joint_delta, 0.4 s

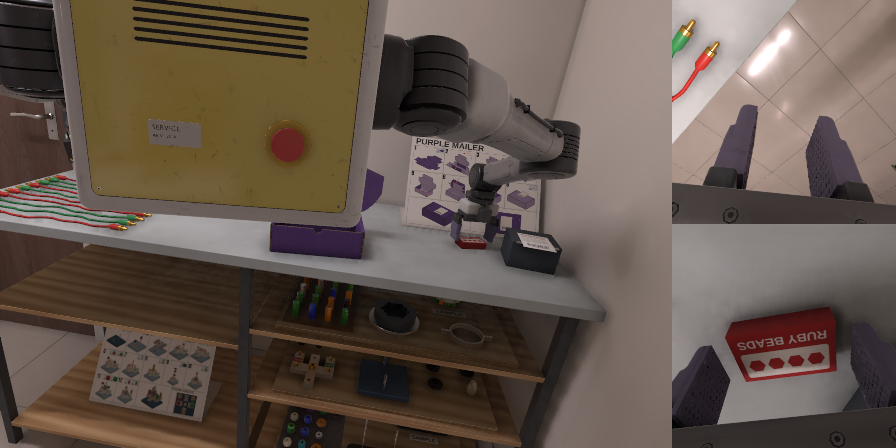R joints 64 61 -86 60 89 -69 -5, 530 -584 33, -1 1 -100, 6 -100 -1, 94. L joints 94 79 -110 129 83 -67 -17, 372 344 161, 7 -16 -98, -92 -39 0, 40. Torso joints 487. Base. Camera -493 -80 415, 93 -10 -34, -7 -99 10

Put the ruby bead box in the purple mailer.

R504487468477518524490500 L500500500500501500500500 B500500500
